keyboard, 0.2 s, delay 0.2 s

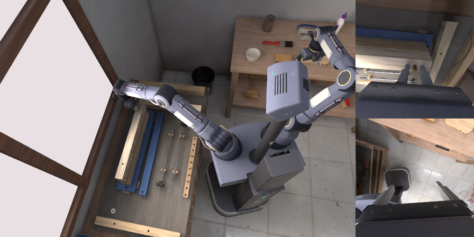R 601 1117 861, 0 100 0, 98 0 20, 110. L -368 1299 744, 21 98 -4, 19 0 98, 28. Base. Camera 1517, -8 89 45, 100 9 0

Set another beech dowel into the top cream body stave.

L> d5 r20 s6
